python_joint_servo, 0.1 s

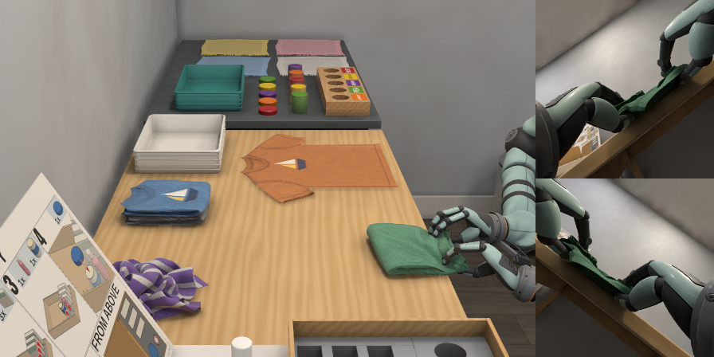R joints 36 37 -73 105 -59 -76 137, 486 -51 8, 88 29 -37, 36 8 93, 4, tips 14 34 103, 17 51 105, 4 51 104. L joints 37 38 -75 105 -57 -78 138, 486 53 8, 88 -29 -37, -36 8 -93, 2, tips 14 -36 102, 18 -51 105, 3 -50 104. Torso joints 192. Base. Camera 815 1176 662, 0 -92 -40, -100 0 0
right.servo_j([0.620, 0.649, -1.266, 1.826, -1.029, -1.332, 2.392])
right.gripper.move(0.004)
right.move_thumb(0.014, 0.034, 0.103)
right.move_index(0.017, 0.051, 0.105)
right.move_middle(0.004, 0.051, 0.104)
left.servo_j([0.650, 0.666, -1.303, 1.831, -0.996, -1.368, 2.411])
left.gripper.move(0.002)
left.move_thumb(0.014, -0.036, 0.102)
left.move_index(0.018, -0.051, 0.105)
left.move_middle(0.003, -0.050, 0.104)
torso.move(0.192)
base.move(0.000, 0.000, 0.000)

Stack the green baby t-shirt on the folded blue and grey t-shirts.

right.servo_j([0.629, 0.665, -1.259, 1.857, -0.988, -1.309, 2.362])
right.gripper.move(0.000)
right.move_thumb(0.014, 0.044, 0.099)
right.move_index(0.017, 0.042, 0.102)
right.move_middle(0.004, 0.047, 0.103)
left.servo_j([0.669, 0.685, -1.307, 1.862, -0.948, -1.356, 2.390])
left.gripper.move(0.000)
left.move_thumb(0.017, -0.063, 0.087)
left.move_index(0.016, -0.029, 0.094)
left.move_middle(0.004, -0.040, 0.100)
